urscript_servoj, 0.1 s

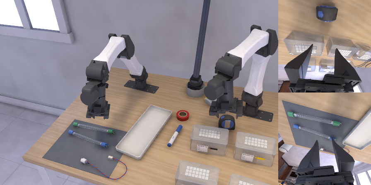R joints 7 33 63 75 96 -23, 473 -288 114, 17 -9 -98, -47 87 -16, 42. L joints 20 -4 105 76 101 30, 280 230 134, 13 16 -98, -18 97 13, 70. Camera 1206 380 947, -69 -42 -60, -46 88 -8
servoj([0.1146, 0.5705, 1.1060, 1.3021, 1.6765, -0.4032]) # right
rq_move(112) # right
servoj([0.3562, -0.0732, 1.8257, 1.3251, 1.7640, 0.5201]) # left
rq_move(17) # left

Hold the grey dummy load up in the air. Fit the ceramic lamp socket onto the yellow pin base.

servoj([0.1431, 0.6347, 1.0263, 1.2691, 1.7133, -0.5566]) # right
servoj([0.5022, -0.2465, 1.9823, 1.2826, 1.7821, 0.6067]) # left
